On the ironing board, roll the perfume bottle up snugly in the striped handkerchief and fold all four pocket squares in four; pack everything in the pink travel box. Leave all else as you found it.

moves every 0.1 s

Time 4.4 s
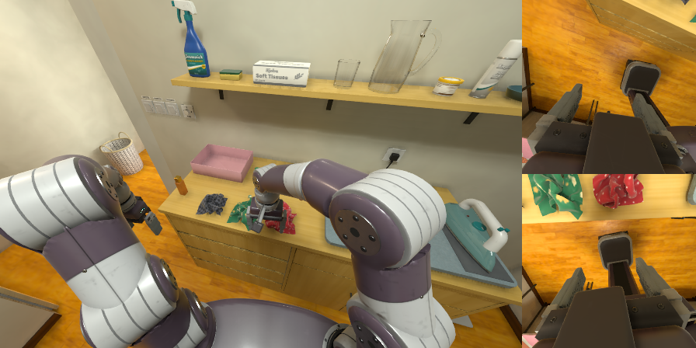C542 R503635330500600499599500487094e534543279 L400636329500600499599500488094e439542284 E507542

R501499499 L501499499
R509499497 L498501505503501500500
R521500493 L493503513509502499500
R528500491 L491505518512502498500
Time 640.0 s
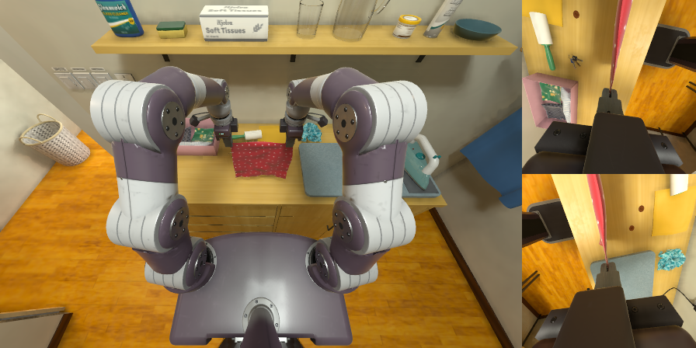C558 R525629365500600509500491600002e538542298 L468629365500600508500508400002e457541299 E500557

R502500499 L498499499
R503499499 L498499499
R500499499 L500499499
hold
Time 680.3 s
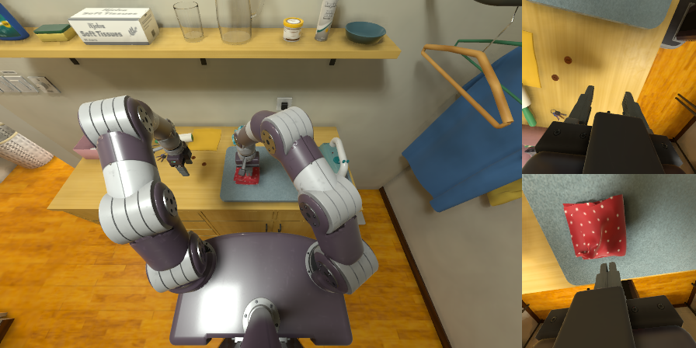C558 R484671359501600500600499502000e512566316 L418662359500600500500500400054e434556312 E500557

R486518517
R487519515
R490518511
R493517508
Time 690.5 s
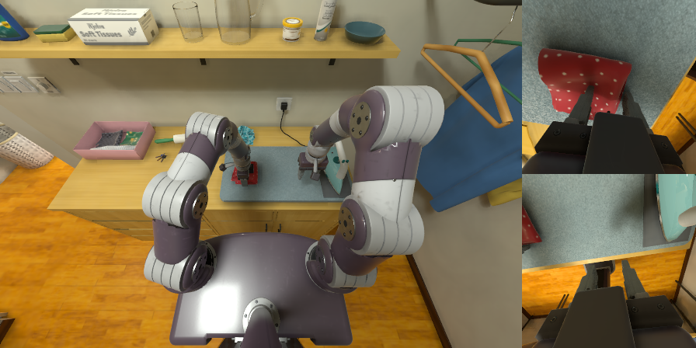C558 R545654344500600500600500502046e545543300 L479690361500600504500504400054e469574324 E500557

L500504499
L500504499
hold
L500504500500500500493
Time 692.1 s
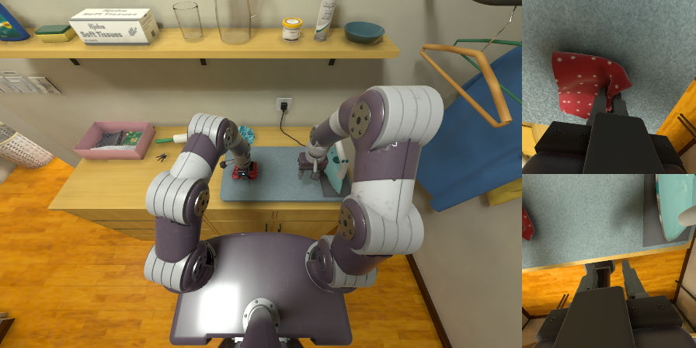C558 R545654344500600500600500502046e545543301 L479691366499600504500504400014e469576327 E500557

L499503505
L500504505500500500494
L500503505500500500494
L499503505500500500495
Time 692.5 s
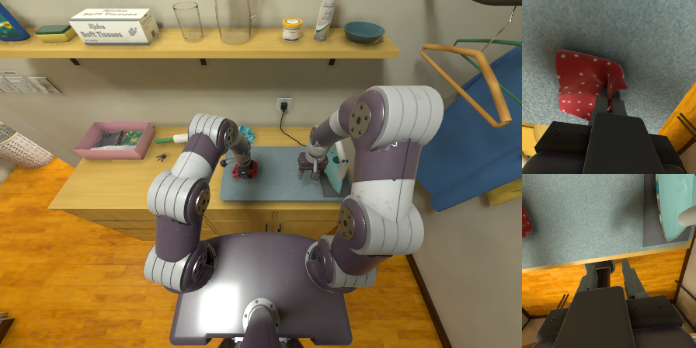C558 R545654344500600500600500502046e545543301 L479691368499600504500504400010e469577327 E500557

L499503504501500500495
L499503502501500500495
L499504501
hold
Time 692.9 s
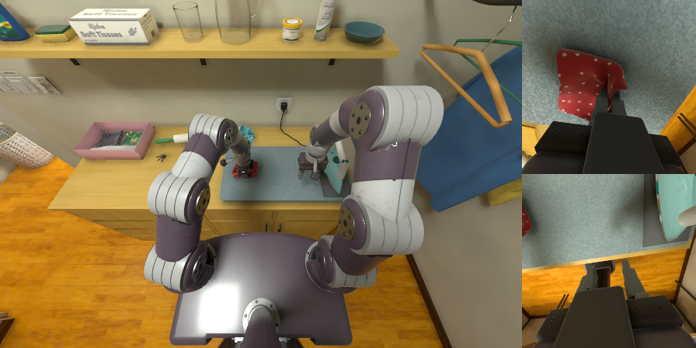C558 R545654344500600500600500502046e545543300 L479691369499600504500504400010e468577327 E500557

hold
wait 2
L500500501
L500499501500500499500
L499497501
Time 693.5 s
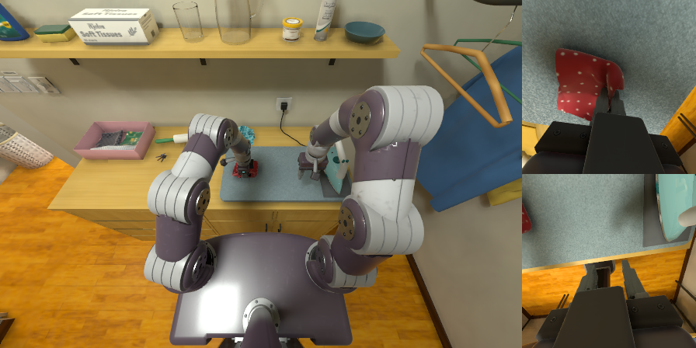C558 R545654344500600500600500502046e545543300 L479691368500600504500504400007e468577327 E500557

L499494500501500499500
L500491499500500499500
L500488500499500500500
L500486501498500500500
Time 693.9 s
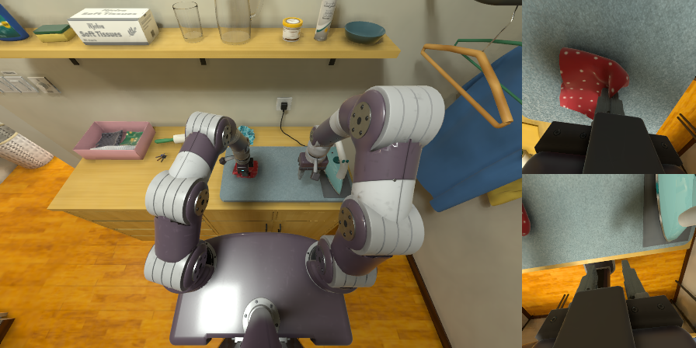C558 R545654344500600500600500502046e546543300 L479687369500600503500503400005e468574326 E500557

L500484502498500500490
L500482503498500500500
L499482503
L499488502499500500500
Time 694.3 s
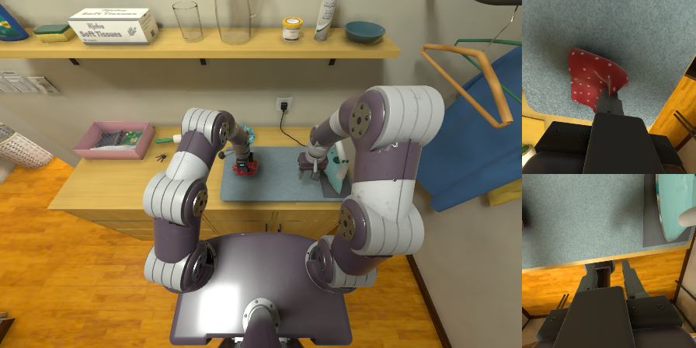C558 R545654344500600500600500502046e545543299 L479680370500600501500501400003e467571324 E500557

L500495500
L500499499
hold
hold
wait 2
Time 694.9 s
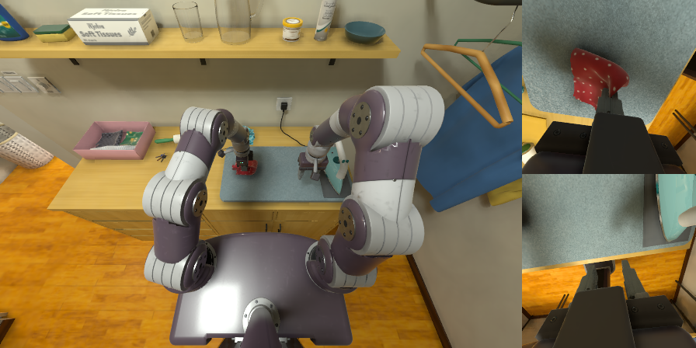C558 R545654344500600500600500502046e545543299 L479679370500600500500500400003e467571324 E500557

L500491502
L500483505
L499480506
L499480505
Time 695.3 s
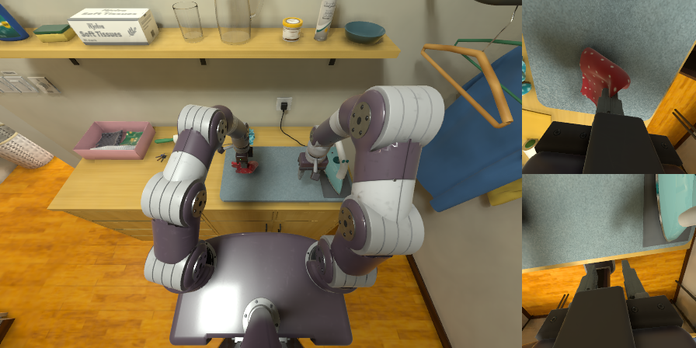C558 R545654344500600500600500502046e545543299 L479674372500600500500500400003e466568323 E500557

L499480504
L499480502
L499480501500497500500
L498480500500495500500
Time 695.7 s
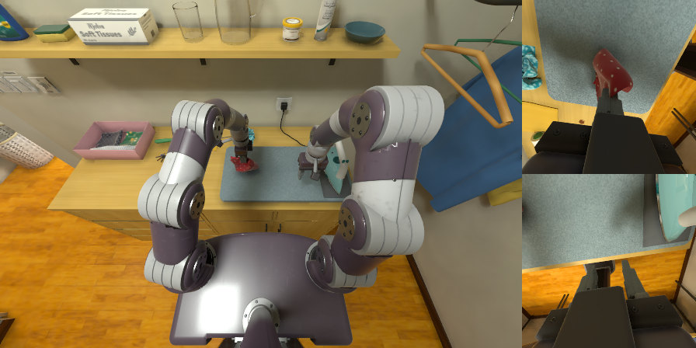C558 R545654344500600500600500502046e546543299 L479666374500600501502501400003e466564321 E500557

L497481499499494500500
L496481498499494500500
L495480499500494500500
L495480499500494500500
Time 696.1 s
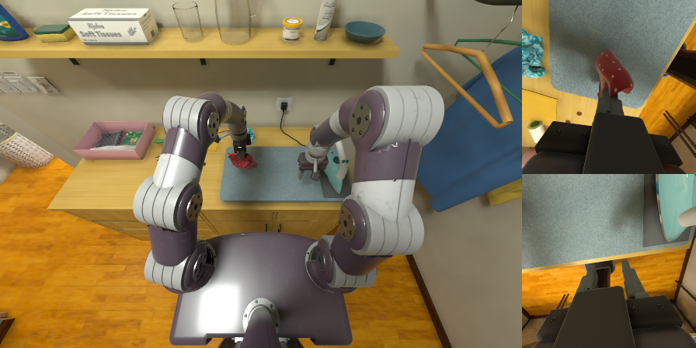C558 R545654344500600500600500502046e545543299 L477658374500600500511500401003e464560318 E500557

L494480499500495500500
L494482498500495500500
L496489498
L498496499
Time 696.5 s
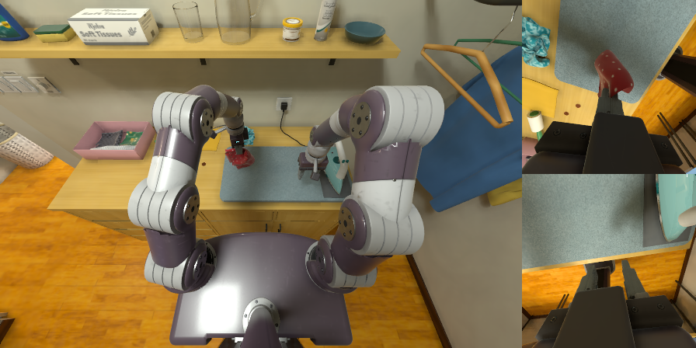C558 R545654344500600500600500502046e546543300 L475651374501600500517500401003e463556316 E500557

hold
hold
hold
hold
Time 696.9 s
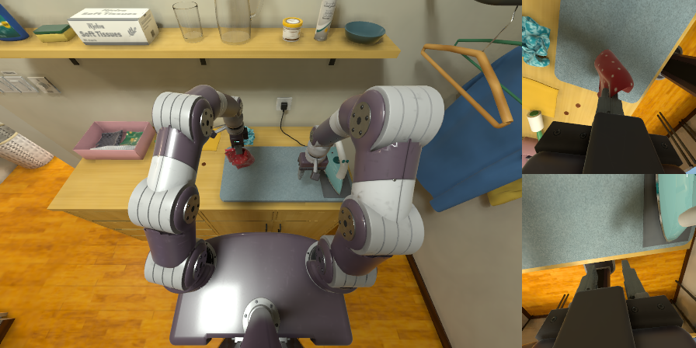C558 R545654344500600500600500502046e546543300 L475651374500600500517500401003e462556316 E500557

hold
L500499499
hold
hold
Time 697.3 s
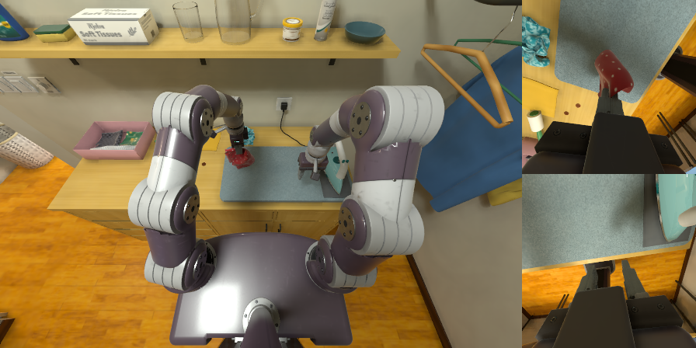C558 R545654344500600500600500502046e546543300 L475651374500600500517500401003e462556316 E500557

L507499498500493500500
L513499496500486500500
L515499495500484500500
L514499495500485500500
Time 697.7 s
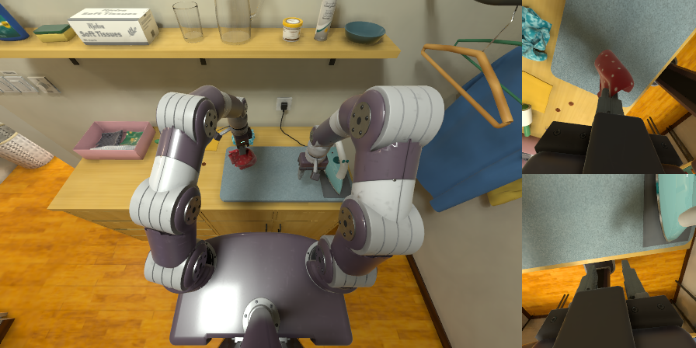C558 R545654344500600500600500502046e545543300 L479651373500600500533500405003e465556316 E500557

L513499496500485500500
L511500496500485500500
L509500496500484500500
L509499496500484499500
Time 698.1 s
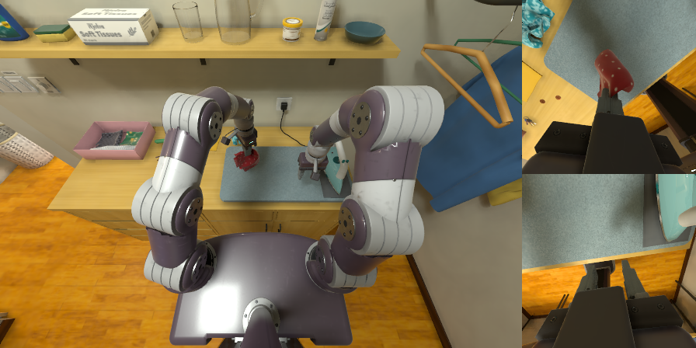C558 R545654344500600500600500502046e545543300 L484651372499600500553501416003e467557315 E500557

L508499496500485499500
L507499495500485500500
L506499495500484500500
L505499496500485500500
